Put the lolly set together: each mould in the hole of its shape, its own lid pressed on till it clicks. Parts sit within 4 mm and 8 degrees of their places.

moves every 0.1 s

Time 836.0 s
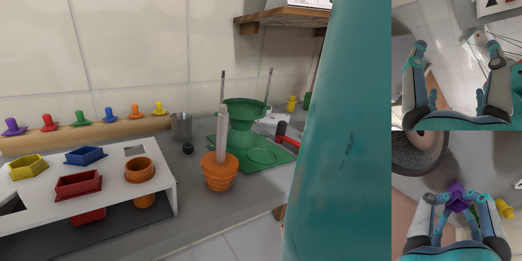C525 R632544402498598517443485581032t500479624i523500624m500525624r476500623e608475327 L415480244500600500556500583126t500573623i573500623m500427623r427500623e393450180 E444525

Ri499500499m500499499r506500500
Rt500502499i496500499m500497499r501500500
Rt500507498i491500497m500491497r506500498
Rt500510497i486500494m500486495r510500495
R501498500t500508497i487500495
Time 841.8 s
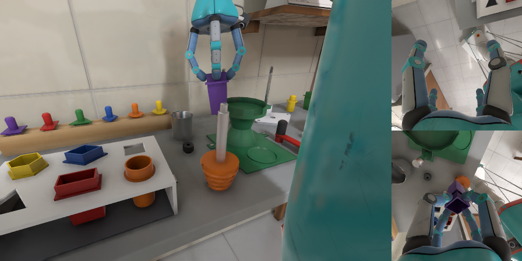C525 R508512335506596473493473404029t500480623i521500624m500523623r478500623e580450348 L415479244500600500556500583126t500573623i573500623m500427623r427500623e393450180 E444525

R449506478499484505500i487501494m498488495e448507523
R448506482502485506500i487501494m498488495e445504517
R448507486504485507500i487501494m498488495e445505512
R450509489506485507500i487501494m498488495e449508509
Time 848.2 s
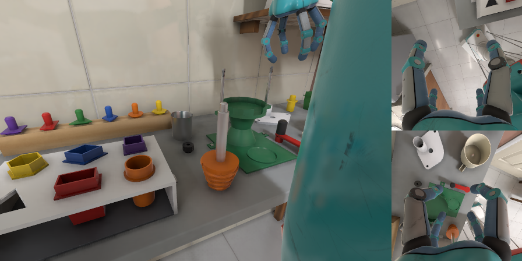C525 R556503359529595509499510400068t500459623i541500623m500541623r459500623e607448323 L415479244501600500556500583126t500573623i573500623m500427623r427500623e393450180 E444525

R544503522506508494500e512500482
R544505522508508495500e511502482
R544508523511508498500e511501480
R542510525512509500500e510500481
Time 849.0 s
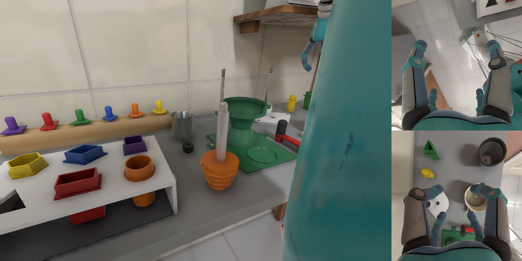C525 R594512383535589529472540413068t500459623i541500623m500541623r459500623e615450309 L415479244501600500556500583126t500573623i573500623m500427623r427500623e393450180 E444525

R530517534514508510500e498495500
R529517536514508511500e493488507
R527517537513508513500e491490513
R526516538512508514500e492499517
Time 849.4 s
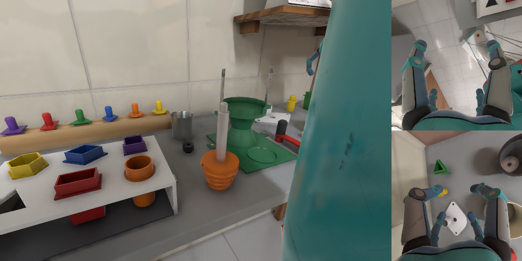C525 R607520398526587543454550426068t500459623i541500623m500541623r459500623e613447311 L415479244500600500556500583126t500573623i573500623m500427623r427500623e393450180 E444525

R524516538511508514500e491504521
R522515538511508514500
R520514536511507515500
R519512534510507515500
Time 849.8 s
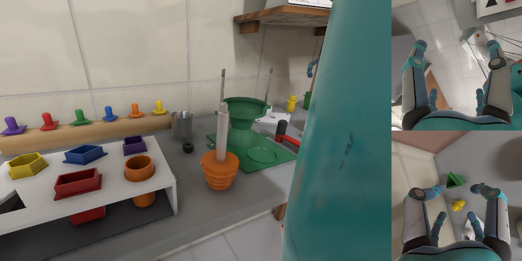C525 R616528414513583554436549441068t500459623i541500623m500541623r459500623e610451320 L415479244501600500556500583126t500573623i573500623m500427623r427500623e393450180 E444525

R517509530508506513500
R513506524506505511500
R510503516505504508500
R506502510503503505500
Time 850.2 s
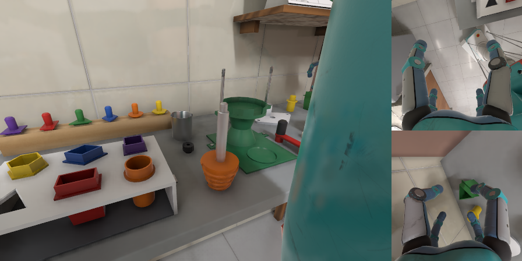C525 R622531425504579562424543451068t500459623i541500623m500541623r459500623e609462326 L415479244500600500556500583126t500573623i573500623m500427623r427500623e393450180 E444525

R503501505501502503500
hold
hold
hold
hold
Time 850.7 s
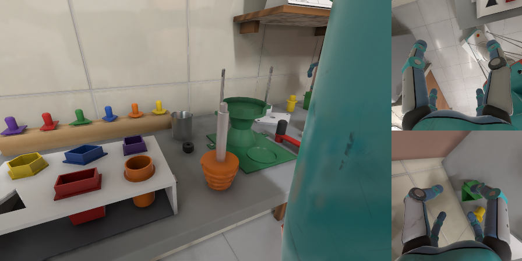C525 R623532427503578562422541452068t500459623i541500623m500541623r459500623e608464327 L415479244500600500556500583126t500573623i573500623m500427623r427500623e393450180 E444525

R499506502499499499500e503523497
R498514505497499498500e500542499 Le500500500
R498521506496500498500e493545505
R498523504494500497500e486539509
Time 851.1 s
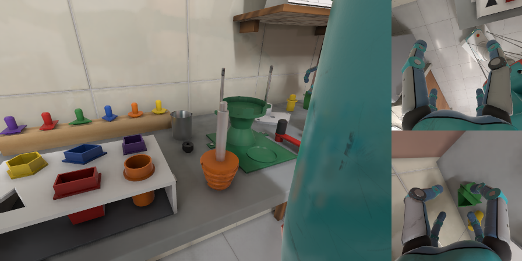C525 R622537429504580560423541450068t500459623i541500623m500541623r459500623e607477327 L415478244500600500556500583126t500573623i573500623m500427623r427500623e393450180 E444525

R498523502494500497500e484530511
R498520501495500498500e484522511
R500513500496500499500e488514507
R500504500e494506504
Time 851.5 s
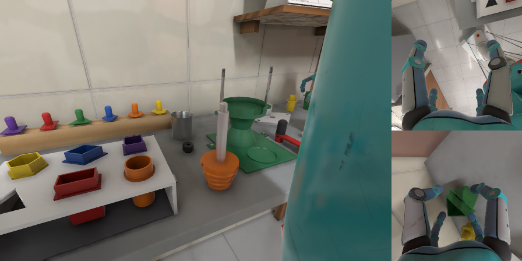C525 R621546429506585553425539447068t500459623i541500623m500541623r459500623e601488331 L415479244500600500556500583126t500573623i573500623m500427623r427500623e393450180 E444525

hold
hold
Rt500505500i495500500m500495500r505500500
hold
Rt500505500i495500500r505500500
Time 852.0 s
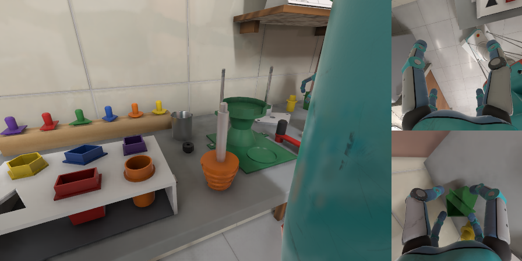C525 R621546429507585553425539447062t500462623i538500623m500538623r462500623e601488332 L415479244500600500556500583126t500573623i573500623m500427623r427500623e393450180 E444525

Rt500505500i495500500m500496500r505500500
Rt500505500i495500500m500495500r505500500
Rt500505500i495500500r505500500
Rt500505500i495500500m500496500r505500500
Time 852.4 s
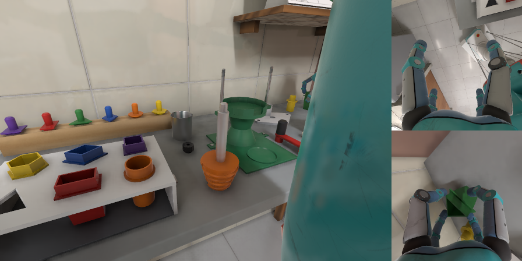C525 R621546429506585553425539447051t500468623i533500623m500533623r467500623e601488332 L415479244500600500556500583126t500573623i573500623m500427623r427500623e393450180 E444525

Rt500505500i495500500m500496500r505500500
Rt500505500i495500500m500496500r505500500
Rt500505500i495500500m500496500r505500500
Rt500505500i495500500m500496500r505500500
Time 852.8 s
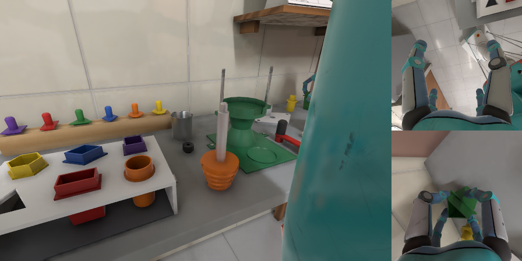C525 R621546429507585553425539447042t500474623i528500623m500529623r472500623e601488332 L415479244500600500556500583126t500573623i573500623m500427623r427500623e393450180 E444525

Rt500505500i495500500m500496500r505500500
Rt500505500i495500500m500496500r505500500
Rt500505500i495500500m500496500r506500500
Rt500501499i497500499m500498499r503500499
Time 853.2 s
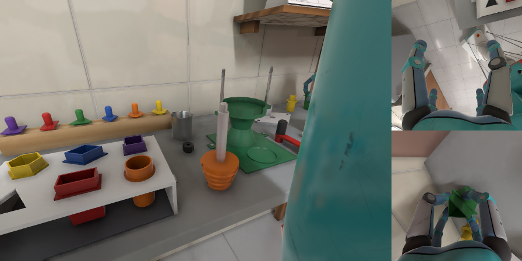C525 R621546429506585553425539447034t500479623i523500624m500526623r477500624e601488332 L415479244500600500556500583126t500573623i573500623m500427623r427500623e393450180 E444525

Rt500504498i492500497m500493498r507500497
Rt500507496i487500494m500487495r512500494
Rt500508496i486500494m500486494r513500494
R501495499501500500500t500504499i490500496m500490497r508500497
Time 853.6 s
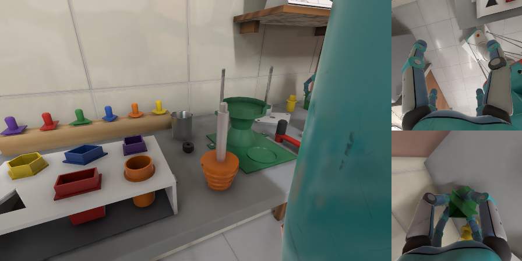C525 R621546429507585553425539447029t500482621i522500623m500525623r480500622e601488332 L415479244500600500556500583126t500573623i573500623m500427623r427500623e393450180 E444525

R501488498503500501500t500502499m500491497
R501478497506499502500
R502469496508499503500i490501496r507501497
R502466495509499504500t500503499i490501496r507501497e520486480
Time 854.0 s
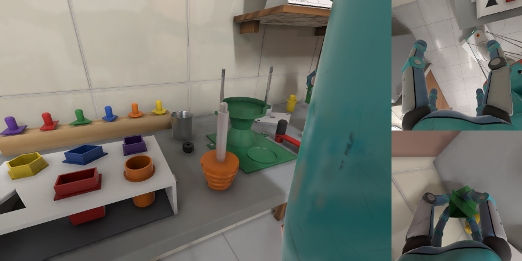C525 R621540428505582558425541448030t500482622i522500623m500525623r480500622e607486326 L415479244500600500556500583126t500573623i573500623m500427623r427500623e393450180 E444525

R501466496509499504500e518481482
R501471496507499503500e513484486
R501477497506499502500e509488490
R501486498504499502500i490501495m501490496r507501497e506490493
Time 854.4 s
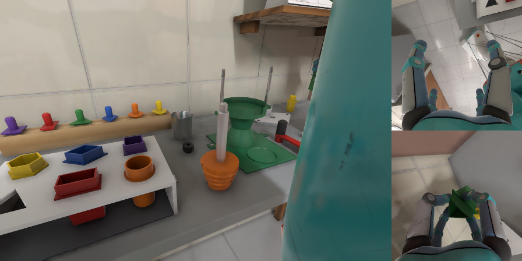C525 R622527427500575567423543452030t500482622i522500623m500525623r480500622e613479319 L415479244500600500556500583126t500573623i573500623m500427623r427500623e393450180 E444525

Ri490501495m501490496r507501497e502496497
Ri490501496m501490496r506501498
Rt500502499i490502496m501490496r506502498
Ri489502496m501490496r506502498
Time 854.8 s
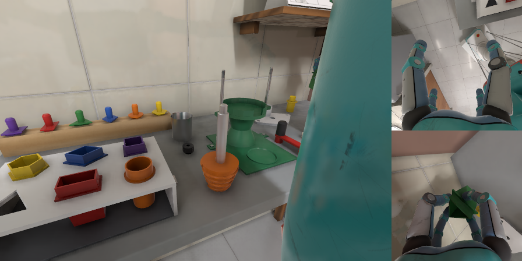C525 R622525427499573569423543453030t500482622i522500623m500525623r480500622e613479319 L415479244500600500556500583126t500573623i573500623m500427623r427500623e393450180 E444525

R501498500i489502496m501490496r506502497
R500498498i489502496m501490496r506502497
R495498490498503501500i489502496m501490496r506502498e506487493
R490499479494506501500i489502496m502490496r506502498e509476487 Le500502501
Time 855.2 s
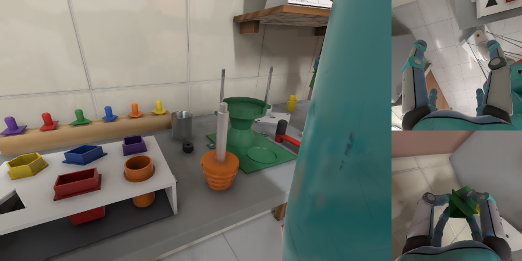C525 R621524425500573568422542454030t500481622i522500623m500525623r479500622e614476317 L415479244500600500556500583126t500573623i573500623m500427623r427500623e393450180 E444525

R480498468491508501500i489502496m502490496r506502498e509466484
R472496461489510501500i488502496m502489496r507502498e506456484
R466494459488512500500t500504499i487502494m502488495r508502497e499450490
R462491459489513498500i486502493m502486494r510502496e492449496
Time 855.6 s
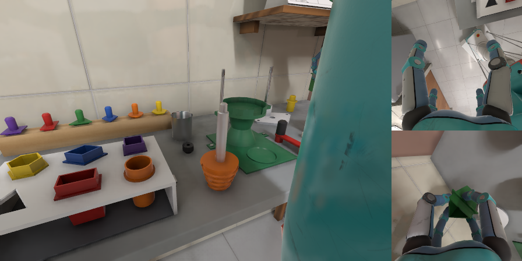C525 R610523409508583556415535460030t500481622i522500623m500525623r479500622e616458311 L415479244500600500556500583126t500573623i573500623m500427623r427500623e393450180 E444525

R461490459490513497500t500505498i485502493m502486494r510502496e488455498
R462488459491513496500i485502493m502486494r510502496
R463485459493513495500i486502493m502486494r510502496
R464483460495513494500i486502494m502485494r510502496
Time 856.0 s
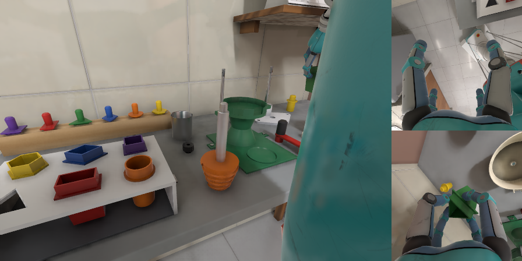C525 R592517390525588541411538474029t500482622i522500623m500525622r480500622e612444310 L415479244500600500556500583126t500573623i573500623m500427623r427500623e393450180 E444525

R463483460496513494500t500504499i486502494m502485494r510502496e495493504
R462484461496513495500i486502494m502485494r509503497e495497509
R460486462496512498500i485503494m502485494r509503497e492499514
R458489464496512500500i485503493m502485493r509503496e491501519
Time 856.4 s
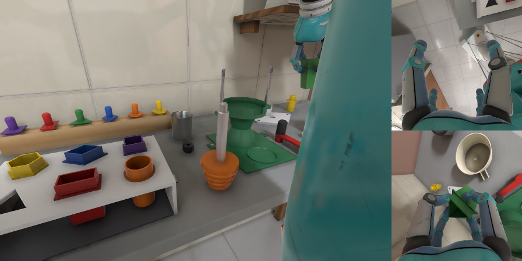C525 R575511373537588530410542489029t500482622i522500623m500524622r480500622e610441313 L415479244500600500556500583126t500573623i573500623m500427623r427500623e393450180 E444525

R455493466497513502500i485503493m502485493r509503496e488505526
R454496468497513504500i485503493m502485493r509503496
R453498469496512506500i485503493m502486494r509503496
R453500471496511508500i485503493m502486494r509503496
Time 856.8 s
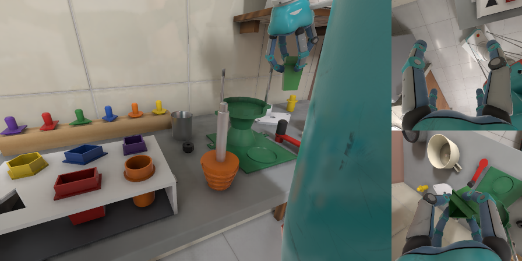C525 R558510361537590521407538502029t500482622i522500623m500524622r480500622e604443325 L415479244500600500556500583126t500573623i573500623m500427623r427500623e393450180 E444525

R452503472497511508500i485503493m503486494r509503496
R451506473499510507500i485503493m503486494r509503496
R451508473500509506500i485503493m503486494r508503497
R451509474502508505500i485503493m503486494r508503497
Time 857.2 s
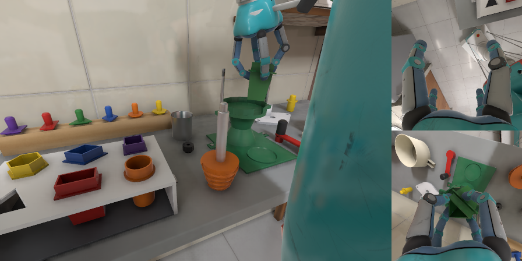C525 R534513348530594514405528516029t500482622i522500623m500524622r480500622e591447340 L415479244500600500556500583126t500573623i573500623m500427623r427500623e393450180 E444525

R451512476504506504500i485503493m503486494r508503497
R450515480506503503500i485503493m503486494r508503497e440515534
R449518486509499502500i485503493m503486494r508503497
R449519493512496502500i485503493m503486494r508503497
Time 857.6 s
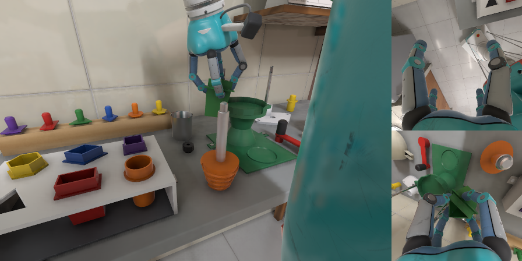C525 R512520341527593525405522521029t500482622i522500623m500524622r480500622e566453355 L415479244500600500556500583126t500573623i573500623m500427623r427500623e393450180 E444525

R450521500512493502500i485503493m503486494r508503497
R451522507513491501500i485503493m503486494r508503497
R452523512513489501500i485503493m503486494r508503497
R452521514512487500500t501503498i485503493m503486494r508503497
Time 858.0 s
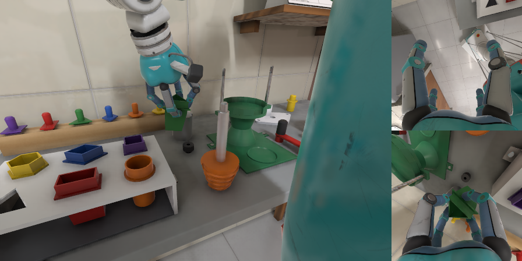C525 R490530345521587545402518511029t500482622i522500623m500524622r480500622e540463359 L415479244500600500556500583126t500573623i573500623m500427623r427500623e393450180 E444525

R452519515510485499500i485503493m503486494r508503497e458515496
R453517514508484498500i485503493m503485494r508503497e461511492
R453513512506484497500i486503494m503485494r508503497
R453509508503484495500t501503499i486503494m503486494r508503497
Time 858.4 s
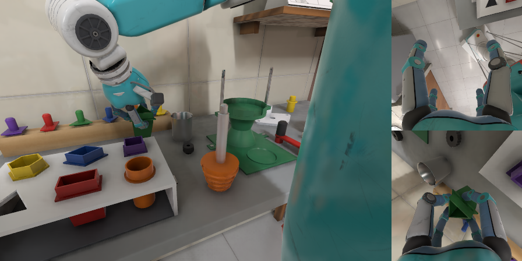C525 R469538352513580558403523491029t500481622i522500623m500524622r480500622e522470356 L415479244500600500556500583126t500573623i573500623m500427623r427500623e393450180 E444525

R455506504500483494500i486503494m503485494r508503497
R457502499496483493500i486503494m503485494r508503497
R463500496494484493500i486503494m503485494r507503497
R468501494493484494500t500501500i490503496m503490496r504503499
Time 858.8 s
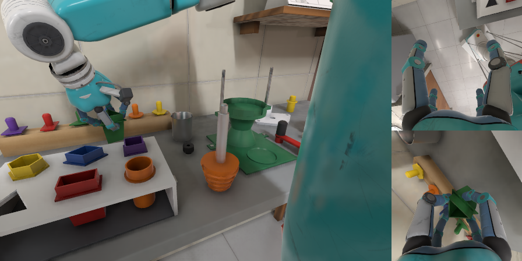C525 R451540351508583555411531466030t500481622i522500623m500524622r480500622e510472351 L415479244500600500556500583126t500573623i573500623m500427623r427500623e393450180 E444525

R474503494493484494500i490503496m503490496r504503499
R478504494494485494500i488503495m503489496r504503499
R485505495495488495500i488503495m503488496r505503498
R491506497497491496500i488503495m503488495r505503498
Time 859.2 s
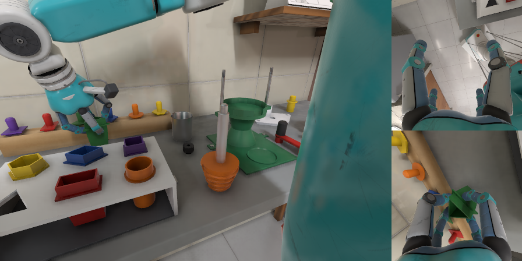C525 R443542349505587549423535447030t500481622i522500623m500524622r479500623e505473348 L415479244501600500556500583126t500573623i573500623m500427623r427500623e393450180 E444525

R497507498498494498500i488503495m503488495r505503498
R499507499i488503495m503488495r505503498
R500508499500499500500i488503495m503489495r505503498
R501508499i491502497m502491497r503502499
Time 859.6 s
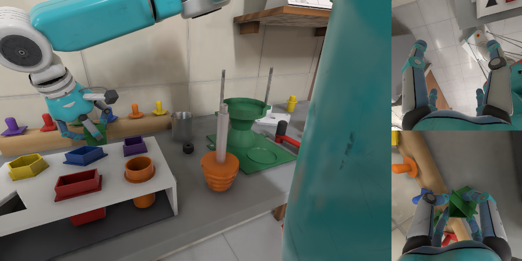C525 R442546349504587548426535443030t500481622i522500623m500524622r479500623e503475348 L415479244501600500556500583126t500573623i573500623m500427623r427500623e393450180 E444525

R501504500t500501500i497501499m501497499r501501500
R501501500t500499500i501500500m500501500r499500500
Rt500498500i502500500m500502500r498500500
Rt500496500i503500500m500503500r496500500
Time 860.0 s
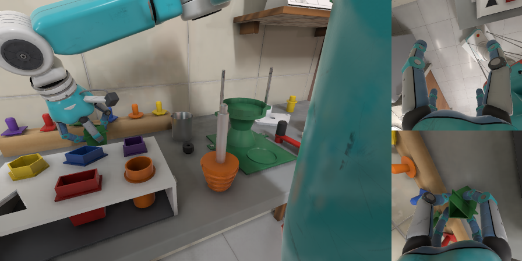C525 R442547349504587549426535443034t500479622i524500623m500526622r478500622e503476348 L415479244500600500556500583126t500573623i573500623m500427623r427500623e393450180 E444525

Rt500495500i504500500m500504500r495500500
Rt500487500i511500500m500511500r486500500
Ri509500500r488500500
Rm500505500r492500500
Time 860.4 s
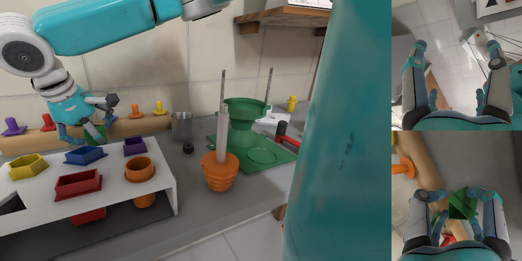C525 R442547349504587548426535443055t500467622i533500623m500536623r466500623e503476347 L415479244501600500556500583126t500573623i573500623m500427623r427500623e393450180 E444525

Rt500497500m500500501
R501498500499500500500t500499501r500500501
R501497500496501501500
R500496500492501501500
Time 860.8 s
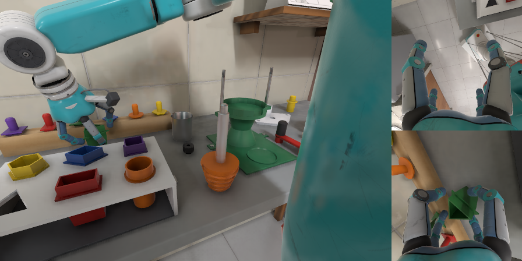C525 R442547349504589545425532442056t500465623i534500623m500535623r465500623e504476348 L415479244501600500556500583126t500573623i573500623m500427623r427500623e393450180 E444525

R500495500487502502500
R500495500483502502500t500501500i499500500m500498500r502500500
R501494501482502502500t500505499i494500499m500493498r507500498
R500494501482503502500t500501500i499500500m500499500r501500500
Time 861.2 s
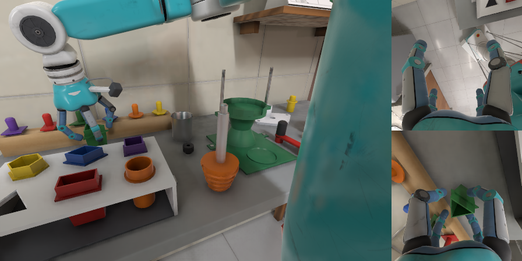C525 R442546349503597525423518439052t500467623i533500623m500533623r467500623e509476351 L415479244501600500556500583126t500573623i573500623m500427623r427500623e393450180 E444525

R500494501483503502500
R501496501485502502500
R500496500489501502500m500501500r499500500
R500497499493501501500
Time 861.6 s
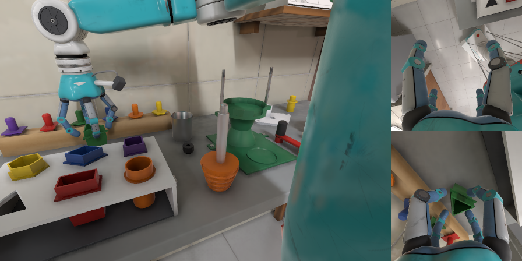C525 R441544349500600502420501440053t500467623i533500623m500533623r467500623e512478352 L415479244501600500556500583126t500573623i573500623m500427623r427500623e393450180 E444525

hold
R501498500499500500500
hold
hold
hold
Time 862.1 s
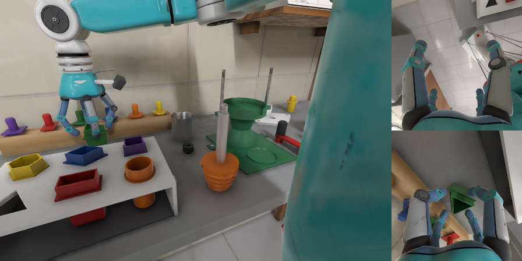C525 R441544349500600500420500440053t500467623i533500623m500533623r467500623e513478352 L415479244501600500556500583126t500573623i573500623m500427623r427500623e393450180 E444525

R501498499500499500500
R501498499500497500500t500504500i496500500m500496500r504500500
Rt500505500m500495500r505500500
Rt500505500i496500500m500495500r505500500
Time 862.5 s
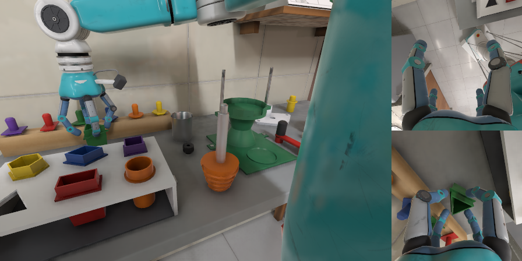C525 R441544349500600500422500438045t500471623i530500623m500530623r470500623e513478352 L415479244501600500556500583126t500573623i573500623m500427623r427500623e393450180 E444525

Rt500505500i496500500m500495500r505500500
Rt500505500i496500500m500495500r505500500
Rt500505500i496500500m500495500r505500500
Rt500505500i496500500m500495500r505500500
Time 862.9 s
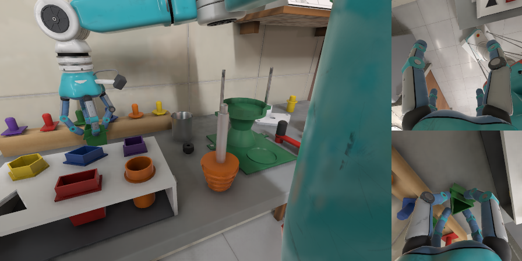C525 R441544349500600500422500438034t500477623i526500623m500524623r476500623e513478352 L415479244501600500556500583126t500573623i573500623m500427623r427500623e393450180 E444525

Rt500505500i496500500m500495500r505500500
Rt500505500i496500500m500495500r505500500
Rt500505500i496500500m500495500r505500500
Rt500502499i498500499m500496498r503500498
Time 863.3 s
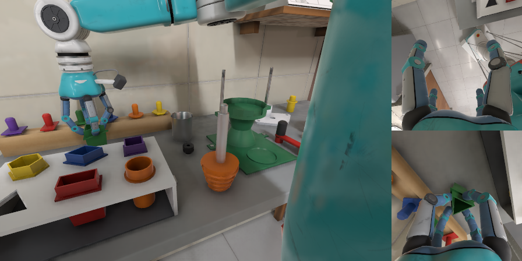C525 R441544349500600500422500438027t500481624i523500623m500522624r479500624e513478352 L415479244501600500556500583126t500573623i573500623m500427623r427500623e393450180 E444525

Rt500505497i493500497m500491496r508500496
Rt500508496i487500495m500486494r513500494
Rt500509496i486500494m500485493r514500494
R501497500
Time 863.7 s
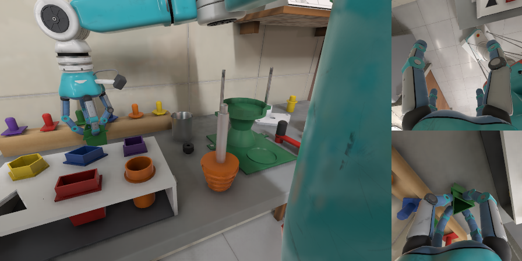C525 R441544349500600500422500438026t500482623i524500623m500521624r483500622e513478352 L415479244501600500556500583126t500573623i573500623m500427623r427500623e393450180 E444525

R501490500t500506497i488500495m500487494r508500496
R501481499t500505497i490500496m500490495r506500497
R501472499
R501466500t500505498
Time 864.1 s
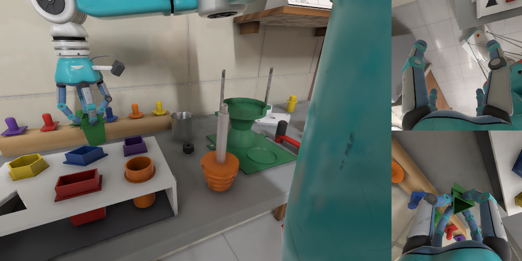C525 R441535349500600500422500438025t500482622i524500623m500521623r483500621e513475353 L415479244501600500556500583126t500573623i573500623m500427623r427500623e393450180 E444525

R500465500
R501468499
R501474499
R501481499
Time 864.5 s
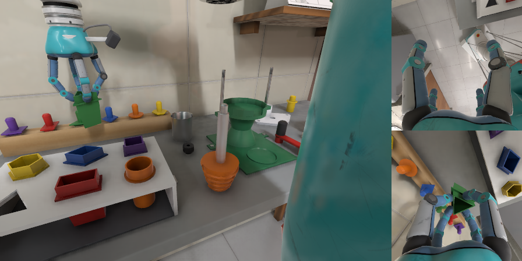C525 R441524349500600500422500438025t500483622i524500623m500521623r483500621e514469353 L415479244501600500556500583126t500573623i573500623m500427623r427500623e393450180 E444525

R500489500
hold
hold
hold
R502496489500503500500
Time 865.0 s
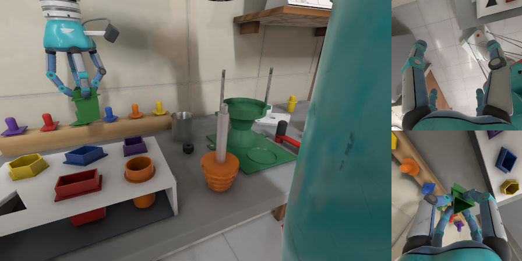C525 R441522348500600500421500438025t500483622i524500623m500521623r483500621e514468353 L415479244501600500556500583126t500573623i573500623m500427623r427500623e393450180 E444525

R502493478500506500500
R503492467499509500500e498494499
R504492459499511501500e497494499
R504492454499512501500e493495496
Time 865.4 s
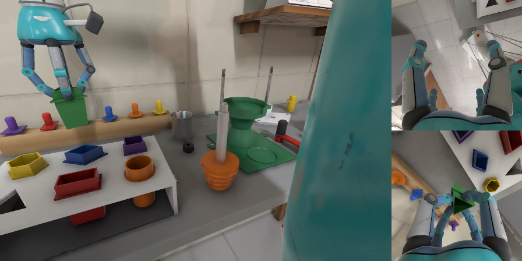C525 R442519333499600499413499450025t500483622i524500623m500521623r483500621e513466352 L415479244501600500556500583126t500573623i573500623m500427623r427500623e393450180 E444525

R504492451499512500500e491496495
R504494450498512500500e487497493
R504496450498512500500e485499492
R504498451499512500500e483498490
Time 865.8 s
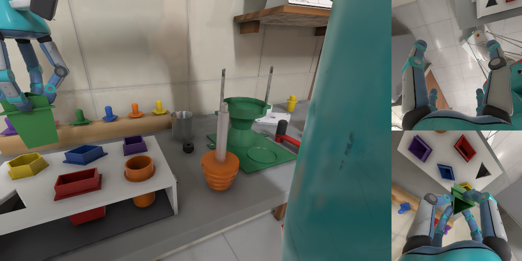C525 R443517312499600498406498466025t500483622i524500623m500521623r483500621e508465350 L415479244501600500556500583126t500573623i573500623m500427623r427500623e393450180 E444525

R504500452499512500500
R503504458498511500500
R502506467499509500500
R502508478499507500500
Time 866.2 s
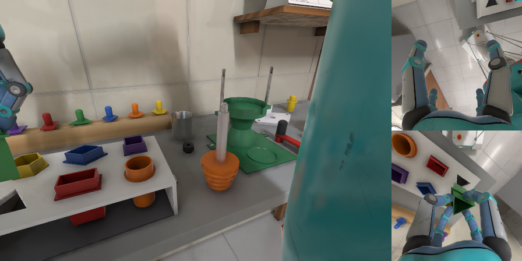C525 R444520296498600497402498480025t500483622i524500623m500521623r483500621e500465345 L415479244501600500556500583126t500573623i573500623m500427623r427500623e393450180 E444525

R502508486499505500500
R502505494499503500500
R501501498
hold
hold
